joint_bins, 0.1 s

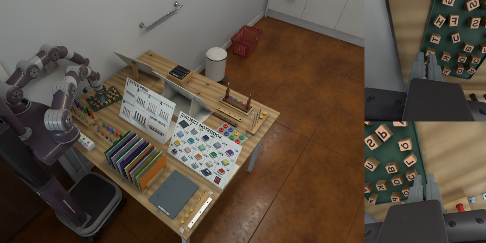R joints -29 74 13 54 1 40 52, 508 64 77, -1 0 -100, -40 -92 0, 9. L joints 2 73 2 66 -2 38 -20, 573 214 104, 0 2 -100, -32 -95 -1, 8. Torso joints 866. Base. Camera -311 -1144 1420, 53 35 -77, 51 -86 -3

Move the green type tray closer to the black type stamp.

128 129 128 127 128 128 128 25 128 136 127 120 129 129 125 24 128 128 128 128
